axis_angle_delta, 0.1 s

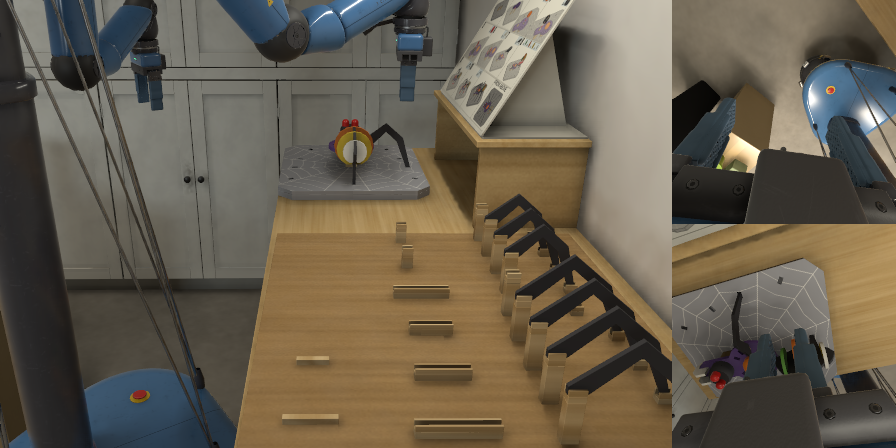R 625 -163 206, 0 1 -100, -60 -80 -1, 22. L 270 420 126, 0 1 -100, 0 -100 -1, 94. Base. Camera -236 -1205 470, 51 77 -38, 84 -55 1

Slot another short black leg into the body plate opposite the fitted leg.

right position: -1.2 -5.8 0.1; rotation: -0.22 -0.88 0.42 1.6
left position: 0.0 0.0 0.0
